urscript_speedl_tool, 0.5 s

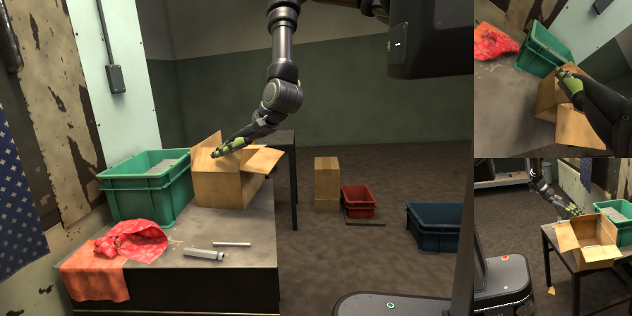R -15 227 684, -7 100 6, -76 -10 64, 25, tips 54 94 69, 29 132 87, 5 140 91, -18 133 87, -41 113 77. Camera 861, -3 28 96, 99 10 0

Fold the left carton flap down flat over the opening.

speedl(in_tool([-0.040, -0.004, 0.066, 0.07, 0.00, 0.00]), a=5)
rq_move(180)
set_thumb([0.000, 0.000, 0.000])
set_index([0.000, 0.000, 0.000])
set_middle([0.000, 0.000, 0.000])
set_ring([0.000, 0.000, 0.000])
set_little([0.000, 0.000, 0.000])
